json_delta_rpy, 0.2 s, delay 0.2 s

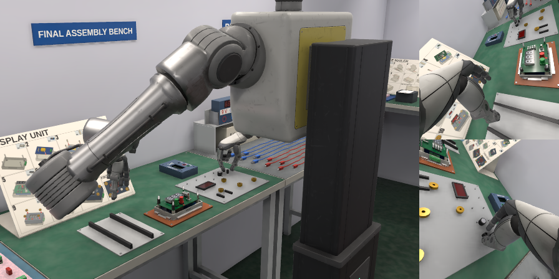R 512 -347 830, 4 4 -100, 71 70 5, 8, tips 16 34 134, 17 68 136, 7 47 80, -11 44 71. L 506 178 909, 0 0 -100, -64 77 0, 84, tips 11 -1 133, 26 -101 135, 7 -101 135, -11 -43 71. Base. Camera -497 898 1418, 64 -72 -28, -75 -66 0

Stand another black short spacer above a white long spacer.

{"right": {"position": {"x": 0.0, "y": 0.4, "z": -0.6}, "grip": 0.00, "index": {"index_x": 0.3, "index_y": -3.1, "index_z": 0.1}}}
